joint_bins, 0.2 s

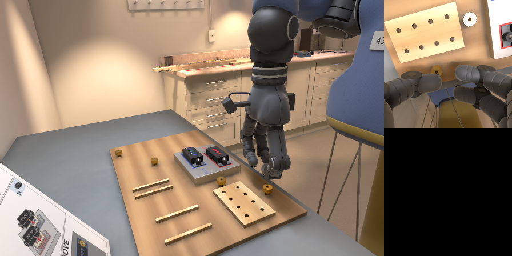R joints 118 20 -113 138 -63 9 -52, 481 -25 58, 1 -1 -100, -24 -97 1, 15, tips 0 -20 158, 15 18 160, -15 18 160. Torso joints 607. Camera 749 333 319, -30 -89 -36, -94 34 -6

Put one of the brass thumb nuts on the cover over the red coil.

126 121 127 126 131 126 105 26 128 128 128 128 128 128 128 128 128 128
